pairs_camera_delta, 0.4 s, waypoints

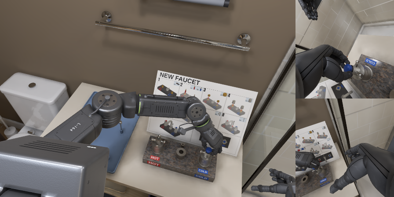R 339 237 642, -53 5 84, 80 -28 52, 81, tips 13 -10 103, 18 89 104, 3 90 105, -11 90 102, -24 88 86. L 236 196 848, 8 61 79, -74 -49 46, 15, tips 13 -24 104, 21 -52 105, 5 -51 105, -8 -35 48, -18 -35 43. Base. Camera 885, 1 -69 -72

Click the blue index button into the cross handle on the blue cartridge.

R: position x=+0 y=+0 z=+0 | L: position x=+0 y=+5 z=+5 rotation rx=+0.1 ry=+0.0 rz=+0.0 grip=-15 thumb thumb_x=+1 thumb_y=-17 thumb_z=-5 index index_x=-1 index_y=+8 index_z=-3 middle middle_x=+0 middle_y=+9 middle_z=-4 ring ring_x=+0 ring_y=+1 ring_z=+1 little little_x=+1 little_y=+1 little_z=+1 | base forward=+0 left=+0 turn_left=+0.1
